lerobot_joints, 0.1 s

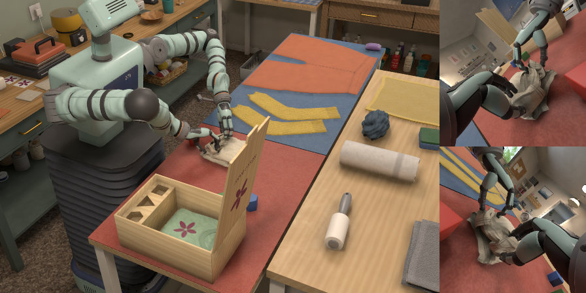R joints 114 28 -114 128 36 -80 148, 405 68 44, 29 20 -94, 77 54 35, 30, tips 13 18 105, 18 60 105, 3 61 105. L joints 30 81 -40 135 56 -31 42, 411 169 42, 17 -33 -93, -70 62 -35, 30, tips 13 -18 104, 18 -61 105, 3 -61 105. Torso joints 219. Base. Camera 1076 -1083 1004, -39 71 -58, 89 46 -3
{"right_j1.pos": 114.3, "right_j2.pos": 27.8, "right_j3.pos": -114.3, "right_j4.pos": 127.5, "right_j5.pos": 36.5, "right_j6.pos": -79.7, "right_j7.pos": 147.9, "right_grip.pos": 37, "right_thumb_x.pos": 12.8, "right_thumb_y.pos": 17.9, "right_thumb_z.pos": 104.5, "right_index_x.pos": 17.8, "right_index_y.pos": 60.4, "right_index_z.pos": 105.1, "right_middle_x.pos": 3.3, "right_middle_y.pos": 60.9, "right_middle_z.pos": 105.1, "left_j1.pos": 30.1, "left_j2.pos": 80.8, "left_j3.pos": -39.9, "left_j4.pos": 135.4, "left_j5.pos": 55.6, "left_j6.pos": -30.7, "left_j7.pos": 42.5, "left_grip.pos": 38, "left_thumb_x.pos": 12.6, "left_thumb_y.pos": -17.8, "left_thumb_z.pos": 104.4, "left_index_x.pos": 17.9, "left_index_y.pos": -60.7, "left_index_z.pos": 105.1, "left_middle_x.pos": 3.0, "left_middle_y.pos": -61.0, "left_middle_z.pos": 105.2, "t1.pos": 218.9, "forward.pos": 0.0, "left.pos": 0.0, "turn_left.pos": 0.0}

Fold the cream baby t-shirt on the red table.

{"right_j1.pos": 117.3, "right_j2.pos": 28.7, "right_j3.pos": -113.4, "right_j4.pos": 128.2, "right_j5.pos": 40.7, "right_j6.pos": -76.5, "right_j7.pos": 145.8, "right_grip.pos": 37, "right_thumb_x.pos": 12.9, "right_thumb_y.pos": 17.4, "right_thumb_z.pos": 104.4, "right_index_x.pos": 17.8, "right_index_y.pos": 60.4, "right_index_z.pos": 104.9, "right_middle_x.pos": 3.4, "right_middle_y.pos": 60.9, "right_middle_z.pos": 105.0, "left_j1.pos": 34.0, "left_j2.pos": 83.4, "left_j3.pos": -41.3, "left_j4.pos": 136.6, "left_j5.pos": 61.1, "left_j6.pos": -33.0, "left_j7.pos": 42.1, "left_grip.pos": 38, "left_thumb_x.pos": 12.7, "left_thumb_y.pos": -17.8, "left_thumb_z.pos": 104.4, "left_index_x.pos": 18.0, "left_index_y.pos": -60.7, "left_index_z.pos": 105.1, "left_middle_x.pos": 3.1, "left_middle_y.pos": -60.9, "left_middle_z.pos": 105.0, "t1.pos": 219.7, "forward.pos": 0.0, "left.pos": 0.0, "turn_left.pos": 0.0}
